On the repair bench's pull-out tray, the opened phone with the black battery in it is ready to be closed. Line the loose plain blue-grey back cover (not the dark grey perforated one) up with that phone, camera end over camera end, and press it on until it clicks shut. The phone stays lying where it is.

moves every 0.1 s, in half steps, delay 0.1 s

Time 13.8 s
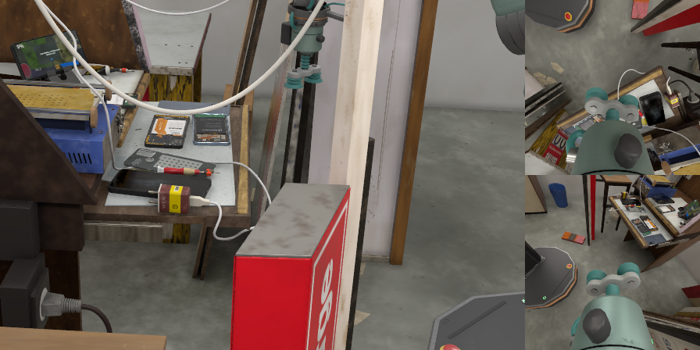C525 R582606738457557430411462524040e677543760 L522618604499600500428500431040e574508621

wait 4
L493502512500504500500
L484504527499508503500
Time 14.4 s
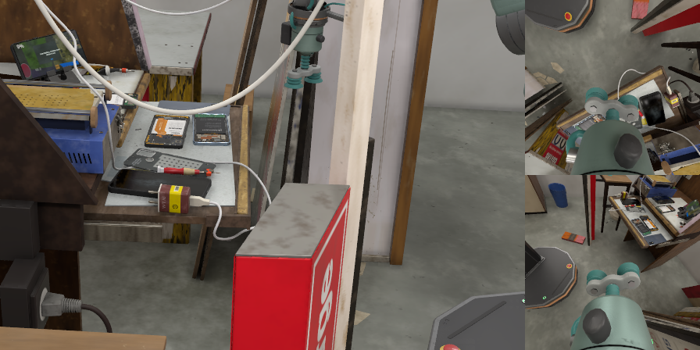C525 R582606738457557430411462524040e677543760 L522618604499600500428500431040e574508621

L470508549501512509500
L457510569502516518500
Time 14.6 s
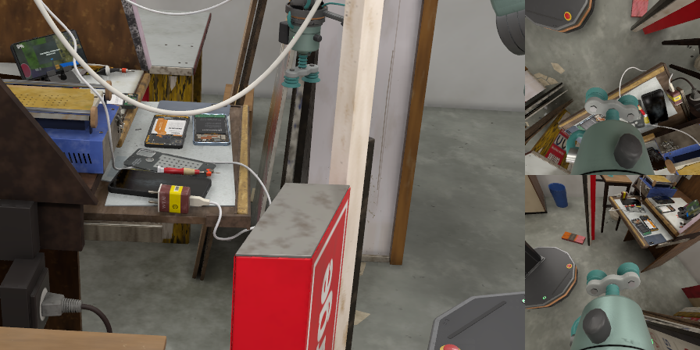C525 R582606738457557430411462524040e677543760 L521619607499600500426499433040e574509623

L452512577504520524500
L452514580504522528500
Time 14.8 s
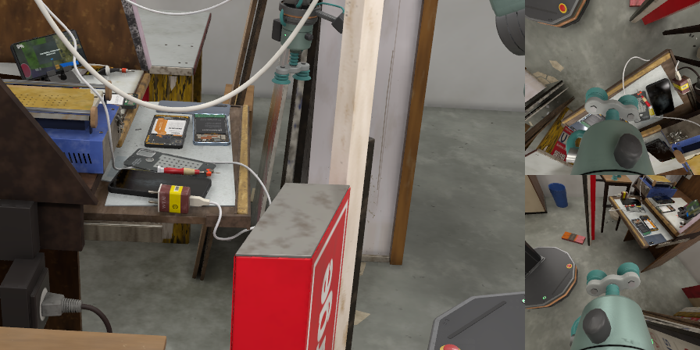C525 R582606738457557430411462524040e677543760 L516620614493600501422495438040e573510626

L452516580507520529500
L450518581506520527500
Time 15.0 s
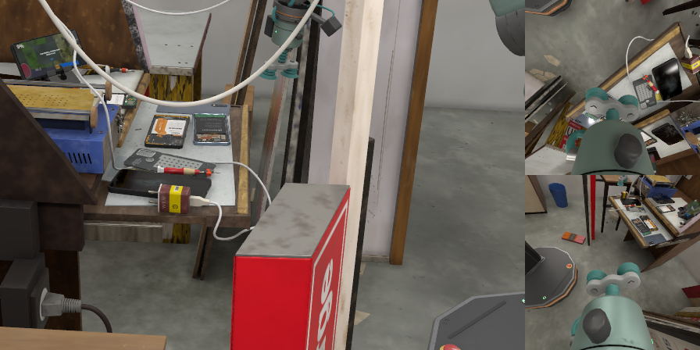C525 R582606738457557430411462524040e677543760 L511622623483598503418488444040e573512630

L447520583504522521500
L446522588502524513500
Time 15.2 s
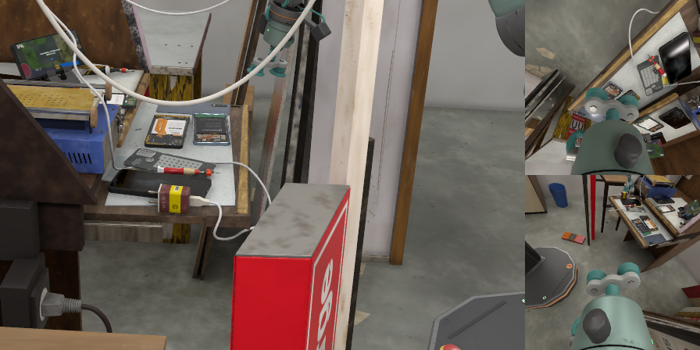C525 R582606738457557430411462524040e677543760 L506624631474596507416480450040e571515634

L446524588500524507500
L446526586501522504500
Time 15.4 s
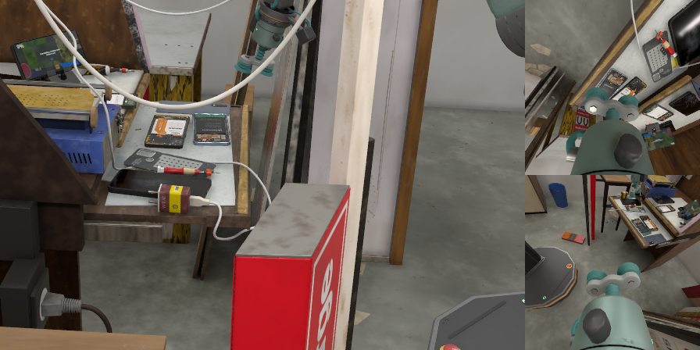C525 R582606738457557430411462524040e677543760 L500626641470595510413476457040e569519639

L448528584499522503500
L448530584498522501500
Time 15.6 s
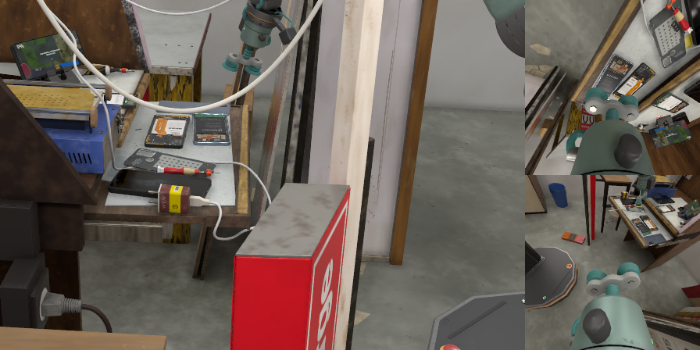C525 R582606738457557430411462524040e677543760 L494629651469594512410475465040e565524642

L447534583495522496500
L448536582492524491500
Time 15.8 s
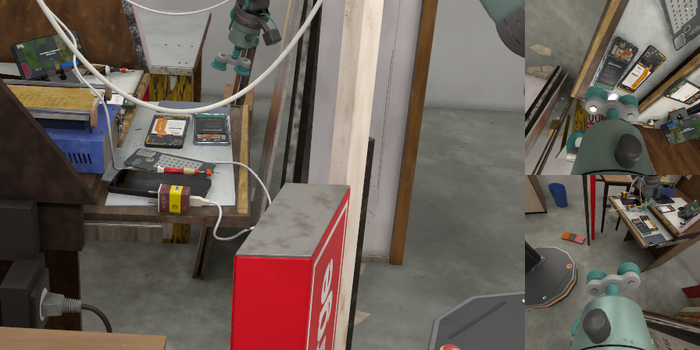C525 R582606738457557430411462524040e677543760 L488632660470594514407475473040e561529645

L450540581490524488500
L451546578490522488500
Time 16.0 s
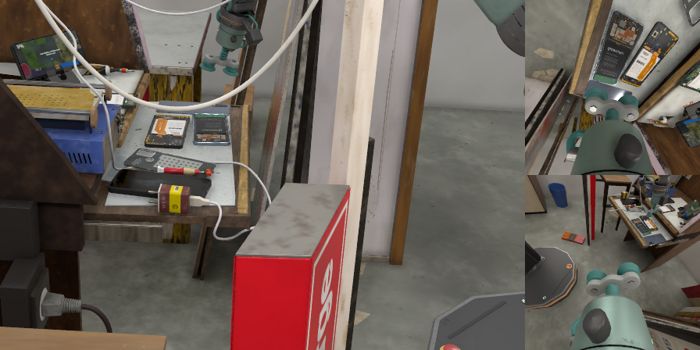C525 R582606738457557430411462524040e677543760 L483636669475596513404477482040e556537648

L456548567491520489500
L464548555493518493500
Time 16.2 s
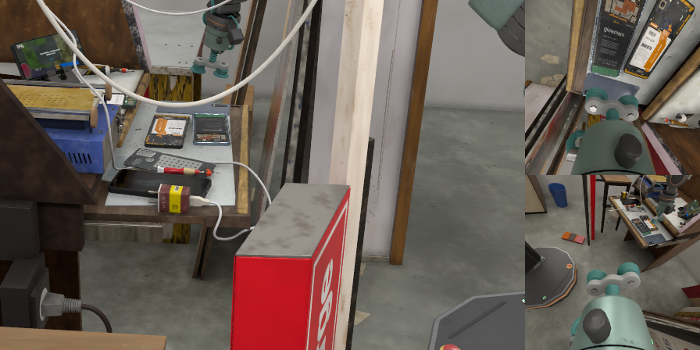C525 R582606738457557430411462524040e677543760 L477641678481598511402482491040e550548650

L475536535498512497500
L486524519500506500500
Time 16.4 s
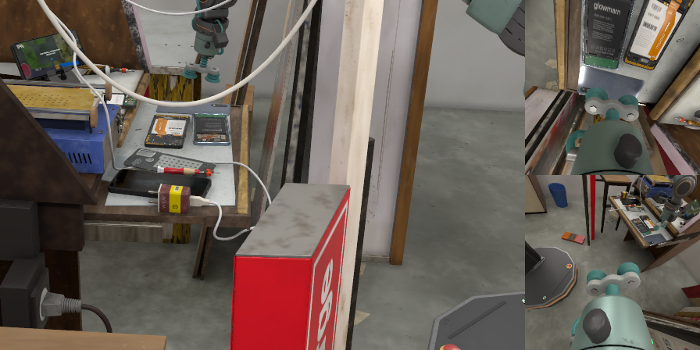C525 R582606738457557430411462524040e677543760 L473646685485598509401485499040e546559650

L494510509
L498502501500502500500
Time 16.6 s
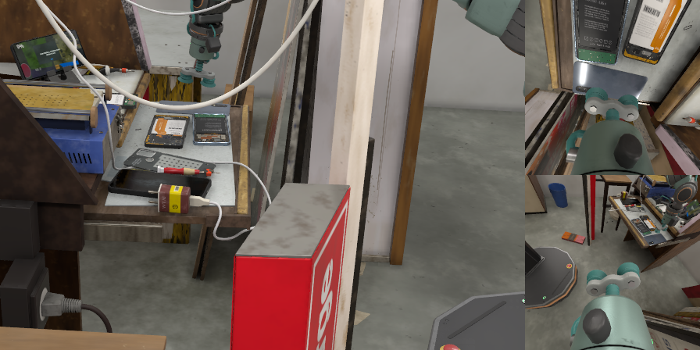C525 R582606738457557430411462524040e677543760 L472649687486599509401485501040e544564650

hold
hold
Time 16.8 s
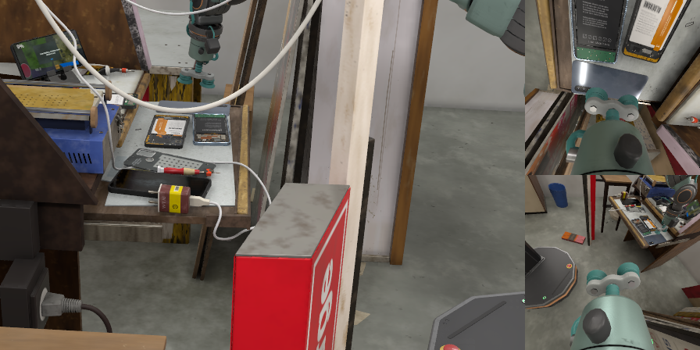C525 R582606738457557430411462524040e677543760 L471649687486599509401485502040e543564650

hold
hold
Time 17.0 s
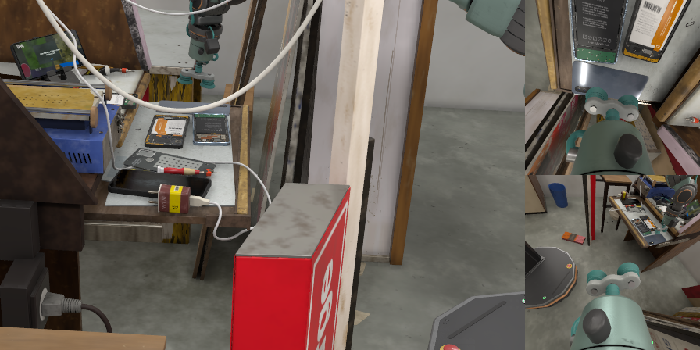C525 R582606738457557430411462524040e677543760 L471650687486599509401485502040e543564650

hold
hold
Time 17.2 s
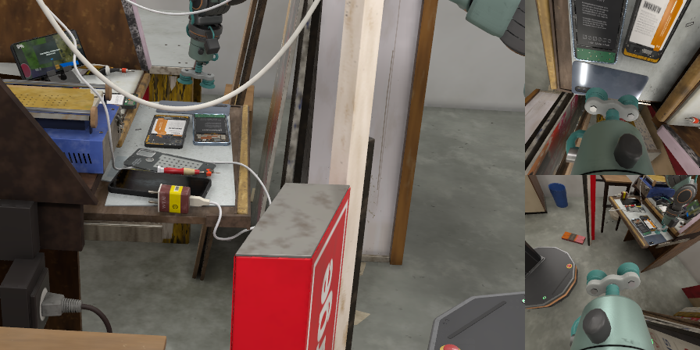C525 R582606738457557430411462524040e677543760 L471650687486599509401485502040e543564650

hold
hold
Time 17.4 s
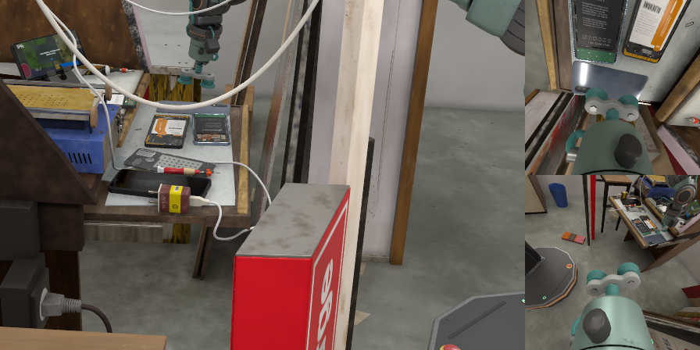C525 R582606738457557430411462524040e677543760 L471650687486599509401485502040e543564650

L497520507496500493500
L495542511490500485500
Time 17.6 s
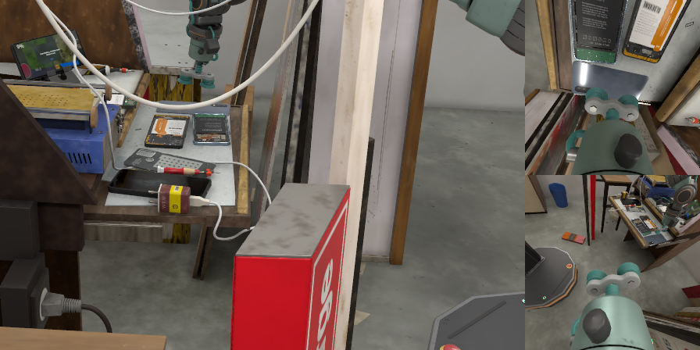C525 R582606738457557430411462524040e677543760 L471650687486599508401486502040e543564650

L494556509488500482500
L493556504488500482500
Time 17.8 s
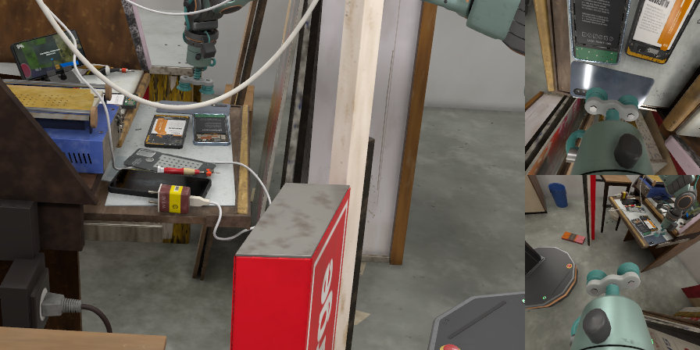C525 R582606738457557430411462524040e677543760 L471655689493600504400493503040e541573649

L497546499494500487500e494608487
L501536497e502558496
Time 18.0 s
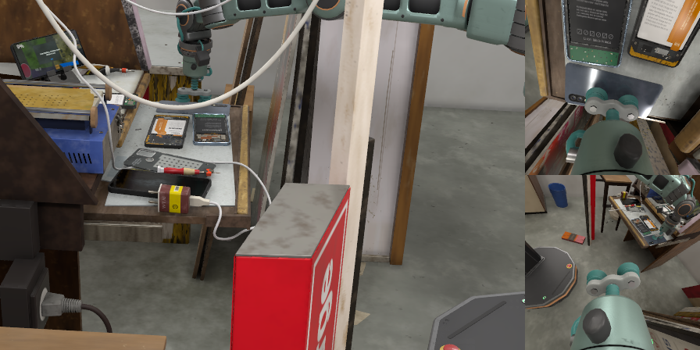C525 R582606738457557430411462524040e677543760 L470662689499600499400499503040e538589646

L503526501e504534499
L501518502e503526498
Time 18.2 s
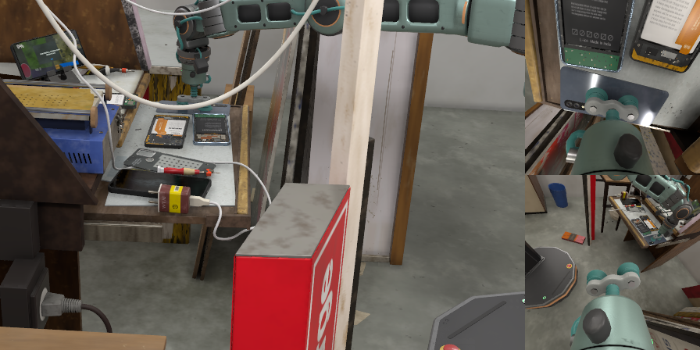C525 R582606738457557430411462524040e677543760 L471665688500600500400500503040e538595645

R500500500 L498512501e504516499
L500508500e502506499
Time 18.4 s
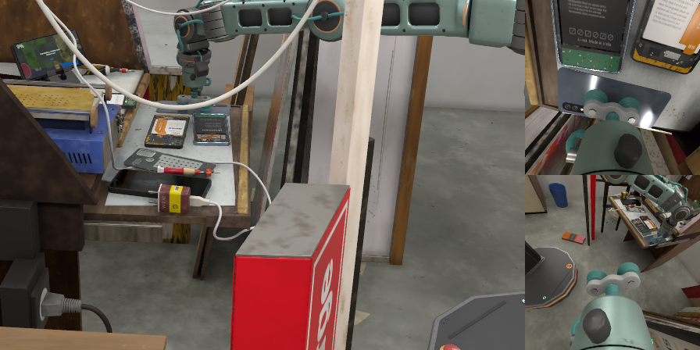C525 R582606738457557430411462523040e677543760 L470666688500600500400500503040e539598645

Le500498500
L500504500500500500460
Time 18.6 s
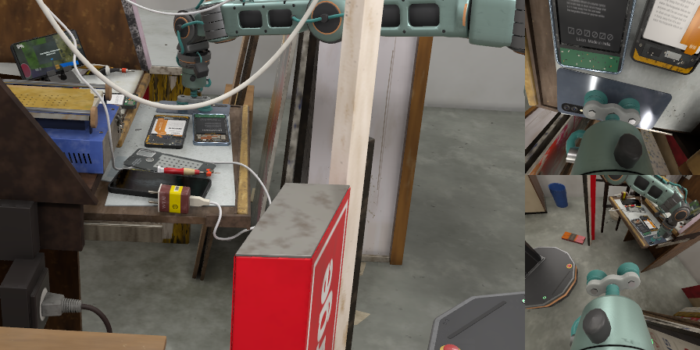C525 R582606738457557430411462524040e677543760 L470666688500600500400500503040e539599645

hold
hold
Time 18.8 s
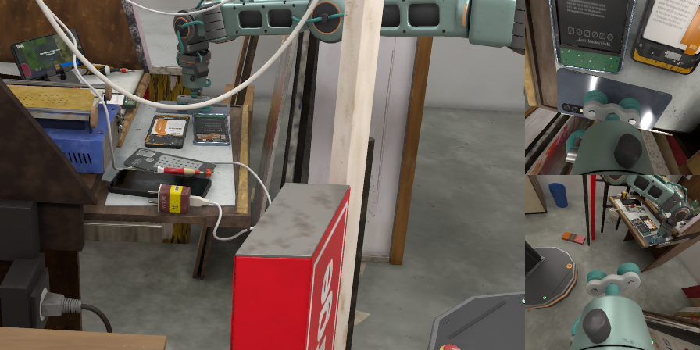C525 R582606738457557430411462524040e677543761 L470666688500600500400500503040e539599645

hold
hold
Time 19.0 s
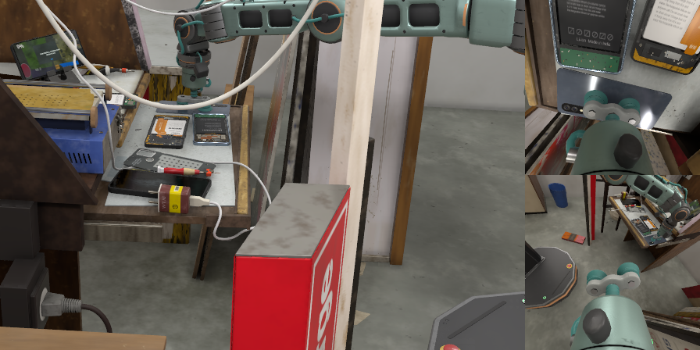C525 R582606738457557430411462524040e677543761 L470666688500600500400500503000e539599645

L501504502
hold
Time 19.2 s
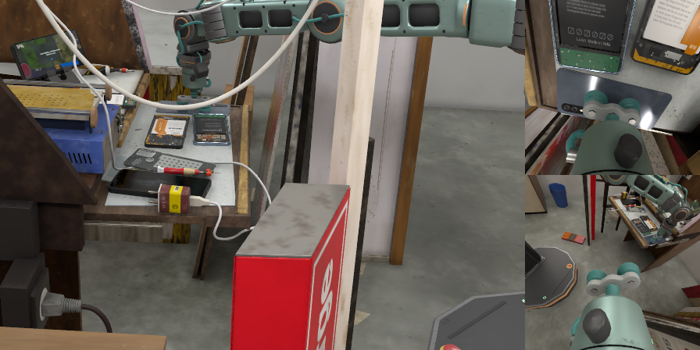C525 R582606738457557430411462524040e677543761 L470666688500600500400500503000e539599645

hold
L501490502
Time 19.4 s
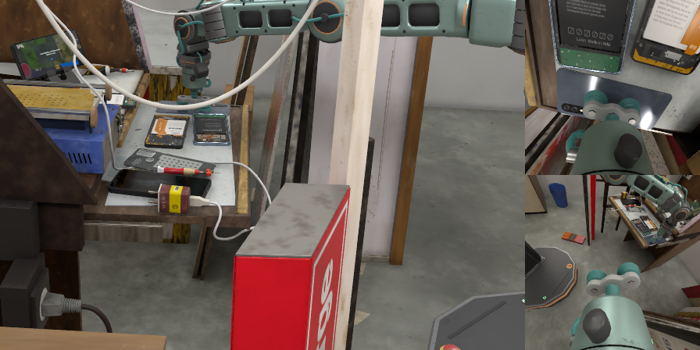C525 R582606738457557430411462524040e677543761 L470666688500600500400500503000e539599645

L500476500
L501464494500508500500
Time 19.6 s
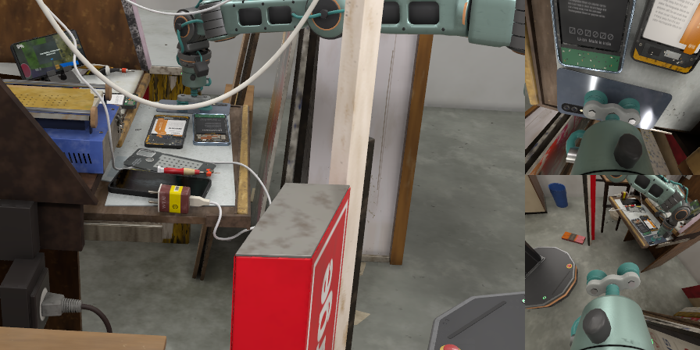C525 R582606738457557430411462524040e677543760 L470665689500600500400500503000e539597645

L505462489500516500500
L508470483500524500500
